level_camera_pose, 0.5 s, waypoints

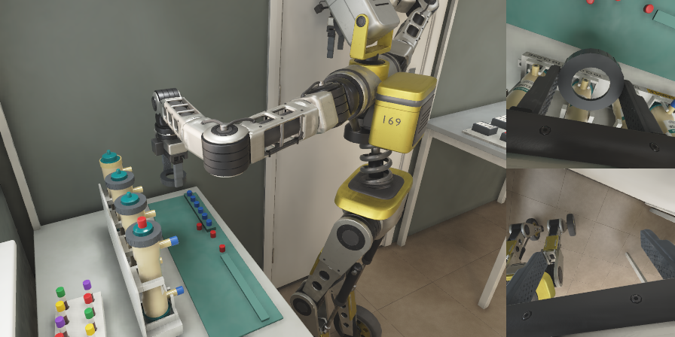R 300 277 1405, 2 100 7, 47 -7 88, 110. L -212 505 883, -4 100 3, 54 5 -84, 68. Base. Camera 1503, 0 48 88, 100 -1 0
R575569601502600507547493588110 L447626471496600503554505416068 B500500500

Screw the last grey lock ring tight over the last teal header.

L433606483494600506600506502055
